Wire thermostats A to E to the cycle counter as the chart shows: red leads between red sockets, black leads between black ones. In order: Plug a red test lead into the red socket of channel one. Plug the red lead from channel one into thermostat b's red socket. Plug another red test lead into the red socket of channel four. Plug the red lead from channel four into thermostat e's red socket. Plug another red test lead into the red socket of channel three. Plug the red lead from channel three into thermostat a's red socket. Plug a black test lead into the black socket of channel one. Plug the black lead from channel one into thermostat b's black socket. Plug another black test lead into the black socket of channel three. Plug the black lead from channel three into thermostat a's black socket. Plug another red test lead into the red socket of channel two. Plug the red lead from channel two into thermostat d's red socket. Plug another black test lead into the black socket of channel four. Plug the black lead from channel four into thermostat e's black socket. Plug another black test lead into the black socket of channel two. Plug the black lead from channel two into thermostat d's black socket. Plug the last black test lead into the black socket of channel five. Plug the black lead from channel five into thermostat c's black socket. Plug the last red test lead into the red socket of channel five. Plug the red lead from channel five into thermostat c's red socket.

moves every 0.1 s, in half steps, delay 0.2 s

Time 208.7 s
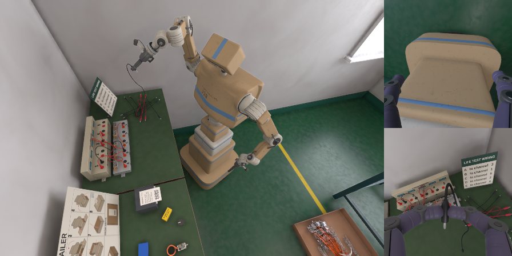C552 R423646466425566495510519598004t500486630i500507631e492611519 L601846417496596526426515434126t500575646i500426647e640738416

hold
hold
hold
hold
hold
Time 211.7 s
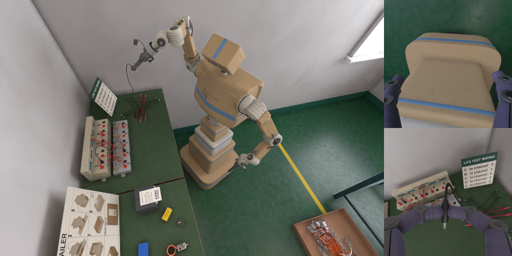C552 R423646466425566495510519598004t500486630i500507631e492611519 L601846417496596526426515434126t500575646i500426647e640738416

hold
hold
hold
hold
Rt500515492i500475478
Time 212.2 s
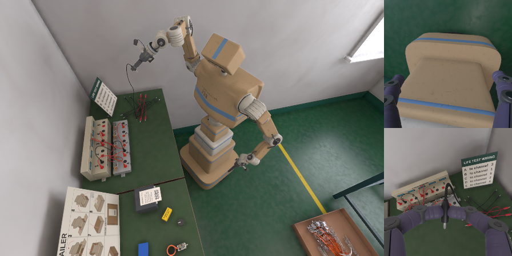C552 R423646466425566495510519598004t500486630i500507631e492611519 L601846417496596526426515434126t500575646i500426647e640738416

hold
hold
hold
hold
hold
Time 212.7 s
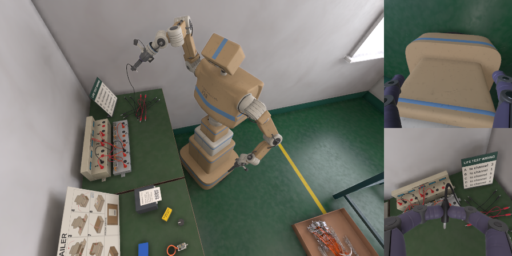C552 R423646466425566495510519598004t500486630i500507631e492611519 L601846417496596526426515434126t500575646i500426647e640738416

hold
hold
hold
hold
hold
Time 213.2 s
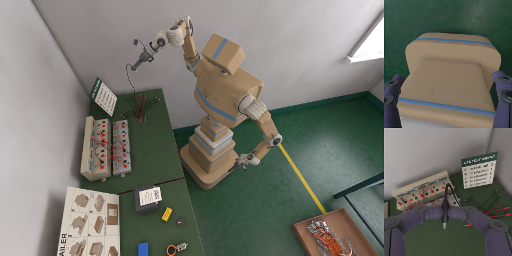C552 R423646466425566495510519598004t500486630i500507631e492611519 L601846417496596526426515434126t500575646i500426647e640738416

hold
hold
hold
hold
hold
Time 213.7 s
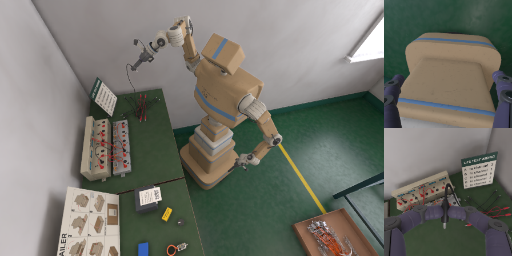C552 R423646466425566495510519598004t500486630i500507631e492611519 L601846417496596526426515434126t500575646i500426647e640738416

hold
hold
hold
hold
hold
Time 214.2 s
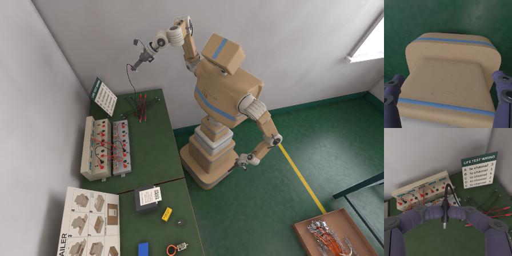C552 R423646466425566495510519598004t500486630i500507631e492611519 L601846417496596526426515434126t500575646i500426647e640738416

B501501503
B503506514
B507513531
B511519547
B514524558
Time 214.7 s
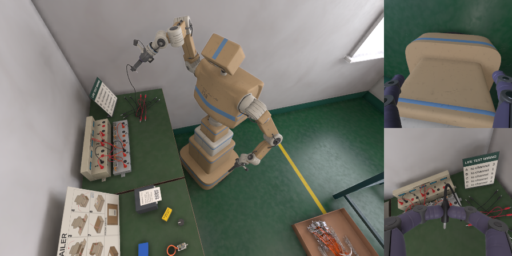C552 R423646463426566493508520598004t500486630i500507631e491611517 L602845417495596526428515433126t500575646i500426647e641738416

B514525562
B513524559
B511520550
B508514535
R497498508 B504507516
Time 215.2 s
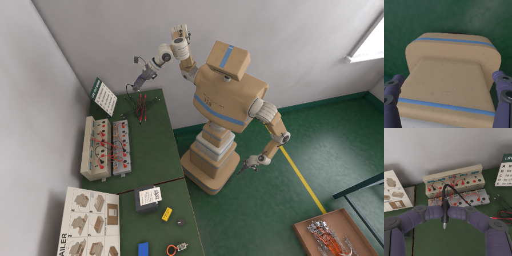C552 R433646422428566479488519597004t500486630i500507631e489611489 L617846414490596525443515419126t500575646i500426647e656738421

hold
hold
hold
hold
hold
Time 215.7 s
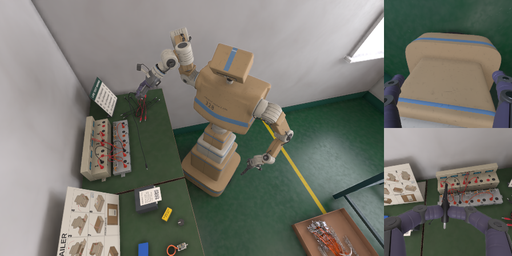C552 R438646411430566474482519596004t500486630i500507631e489611481 L622846414488596524448515416126t500575646i500426647e660738424

hold
hold
hold
Rt500514492i500475477
R500494500499500504500
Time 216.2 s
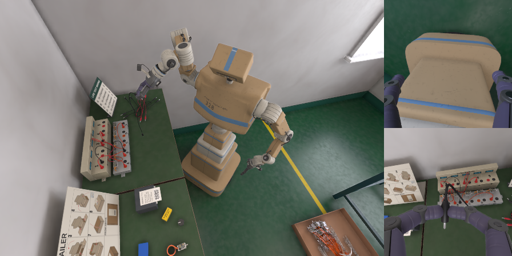C552 R438646410430566474482519597004t500486630i500507631e489611481 L622846413488596524448515416126t500575646i500426647e660738423

R499488497499498510500
R496496492500496519500
R498526487499494527500
R499558485498494531500
R497582489497494528500
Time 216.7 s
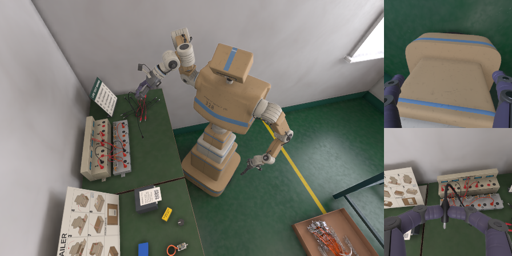C552 R438645409425561473480518596004t500486630i500506631e490611481 L622846413488596524448515416126t500575646i500426647e660738423

R494592494499496523500
R485596499500498519500
R473594504501498517500e490524446
R460588506499498516500e487530445
R448582510499498515500e492532442
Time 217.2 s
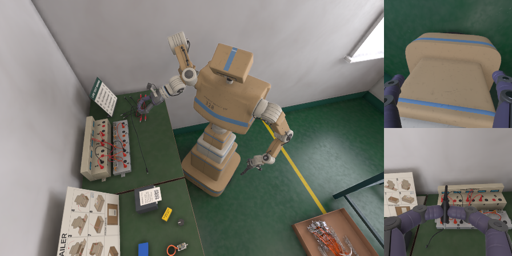C552 R436666406414541469472513595004t500486630i500506631e486614473 L622846413488596524448515416126t500575646i500426647e660738423

R435574512500498513500e486534447
R426564513500498513500e456544454
R420554513499500510500e415558470
R413550513499500510500e391568487
R408546516501500511500e389570503
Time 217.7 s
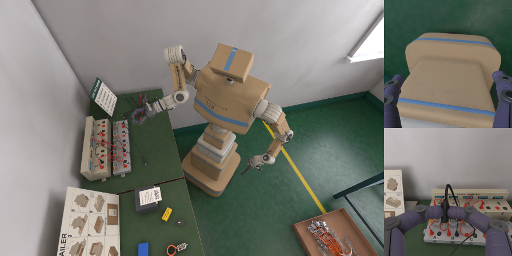C552 R421687407410529467468509594004t500486630i500506631e480624459 L622846413488596524448515416126t500575646i500426647e660738423

R411542515501498511500e402568516
R411542515499498510500e409568527
R411542515499500510500e419566534
R411540515499500508500i500474476e425564549
R411542515499498508500e429562561
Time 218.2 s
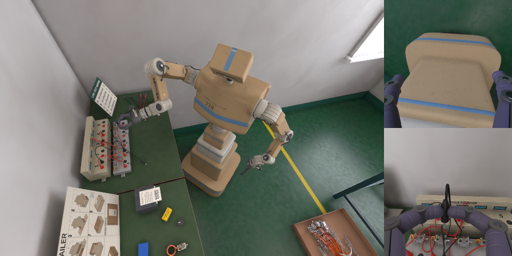C552 R397701410408521467467506594004t500486630i500506631e453642461 L622846413488596524448515416126t500575646i500426647e660738423

R411544515499498510500e441556563
R414546512499498510500e447562565
R421552510499498508500e454568563
R429558510499498508500e467574548
R441566508499496510500e482578523
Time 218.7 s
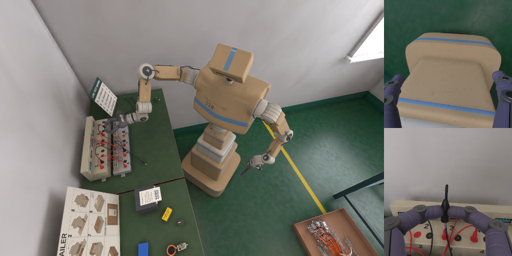C552 R372714413406513468468503595004t500486630i500506631e436660475 L622846414488596524448515416126t500575646i500426647e660738423

R452572505499496510500e492578499
R472572501e502570480
R488564498499494504500e506562477
R497546495499496504500e508550484
R501528498e505536491
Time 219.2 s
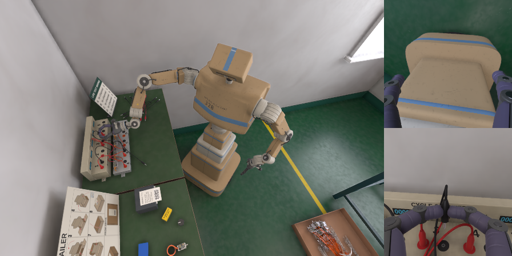C552 R357733416405507468468500595004t500486630i500506631e431681479 L622845414489596524448515416126t500575646i500426647e660738423

R503512499t500516489i500475481e503518497
R503500499
hold
hold
hold
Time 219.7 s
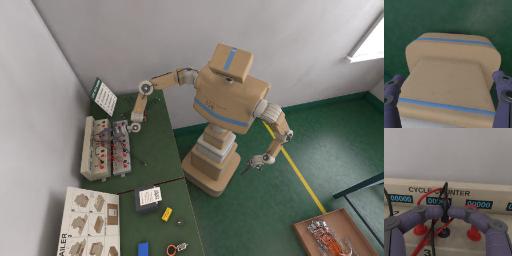C552 R356741415406505467467500594004t500486630i500507631e432689477 L622846414489596524448515416126t500575646i500426647e660738423

hold
R503494499
R503494497
hold
hold
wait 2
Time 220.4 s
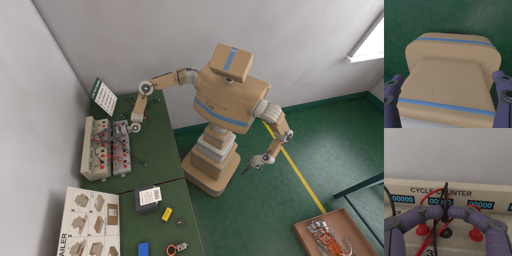C552 R357741415406505467467500594004t500486630i500506631e432688477 L622846414488596524448515416126t500575646i500426647e660738423

R508498507501500503500
R513502513503500503500
R514500515e496502511
R515498513e496502513
R515498511e497500509
R513496511e497498508
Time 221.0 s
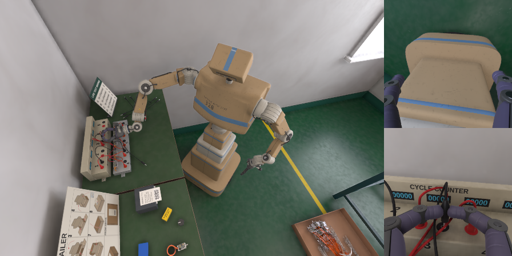C552 R359741417406505467467498594004t500486630i500506631e432688478 L622846414488596524448515416126t500575646i500426647e660738423

R508496507
R503496503
R492496493
R484494486e503520499
R482496485
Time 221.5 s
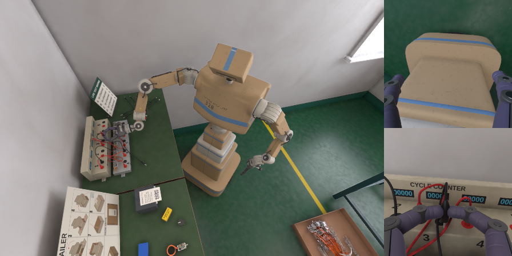C552 R360741418406505467467498594004t500486630i500506631e431688480 L622846414488596524448515416126t500575646i500426647e660738423

R484496491
R494498494
R501502498
R502502501e501514503
R502504501e501516503
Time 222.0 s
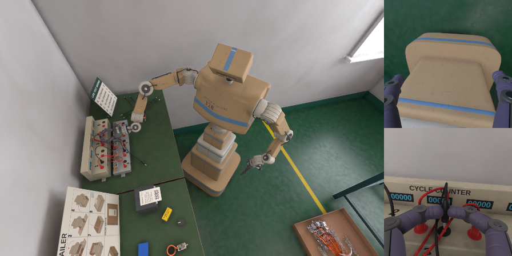C552 R357742415406505467467498594004t500486630i500506631e432691479 L622846414488596524448515416126t500575646i500426647e660738423

R501504503e502512501
R500504500
R500504500
R504502501
hold
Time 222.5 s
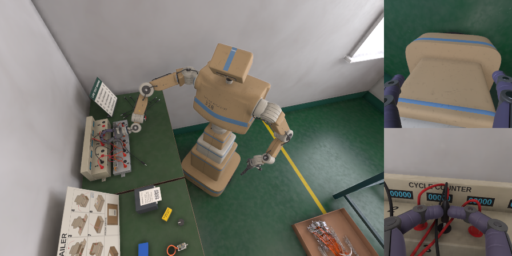C552 R356743415406505467467498594004t500486630i500506631e432694479 L622846414488596524448515416126t500575646i500426647e660738423

hold
hold
R502506501
R502514501
R501518503
R501516503
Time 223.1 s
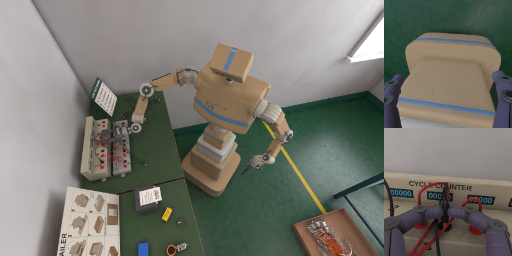C552 R357744415406504467467499594004t500486630i500507632e432695479 L622846414488596524448515416126t500575646i500426647e660738423

R500516500
R500516500
R499518502
R499520502
hold
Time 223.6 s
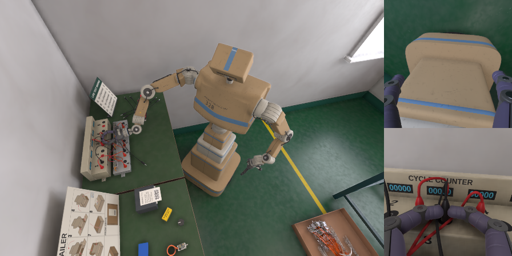C552 R357747415406504467467499594004t500486630i500507632e434698477 L622846414488596524448515416126t500575646i500426647e660738423

hold
hold
R500506500
R500494500
R500492500
hold
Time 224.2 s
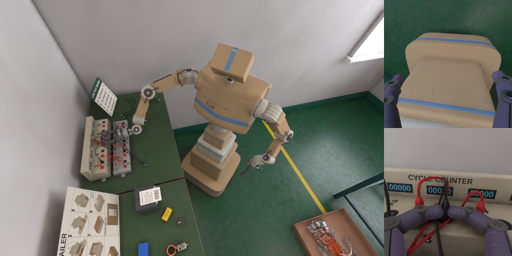C552 R357747415406504467467499594004t500486630i500507632e434698477 L622846414488596524448515416126t500575646i500426647e660738423

hold
Rt500516489
Rt500512493i500483487
Rt500502497i500499495
Rt500496500i500510499
Rt500494500i500512499
Rt500493502i500513501
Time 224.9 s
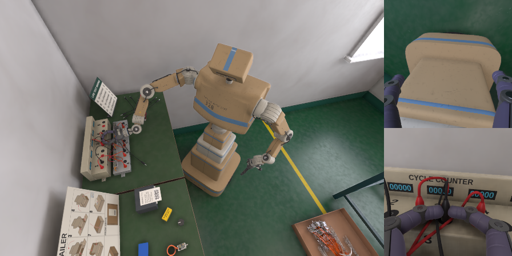C552 R357747415406505467466498594005t500486629i500508630e433697478 L622846414488596524448515416126t500575646i500426647e660738423

Ri500513502
R498496506t500496501i500512502
Ri500512503
Ri500512503
Ri500512504
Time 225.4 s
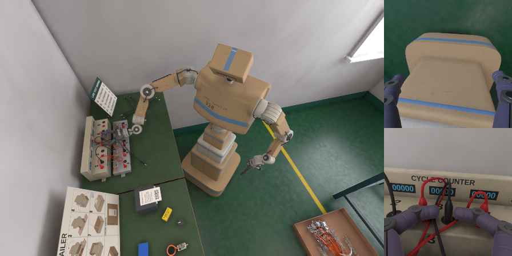C552 R357747414406505466466499594019t500480630i500515628e433696478 L622846414488596524448515416126t500575646i500426647e660738423

Rt500499501
R497496509i500511504
R512490515t500500501i500511504
R529482520501500498500t500501500i500510504
R549468523503498491500t500502500i500501502
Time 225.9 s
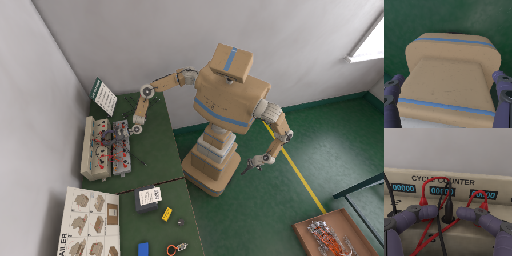C552 R358746415406505467467498594025t500479630i500520630e433696478 L622846413488596524448515416126t500575646i500426647e660738423

R561454525506500483500i500494499
R551450519508500477500i500492498
R532452511508500477500i500493498
R517464506506498483500
R508474503506498489500
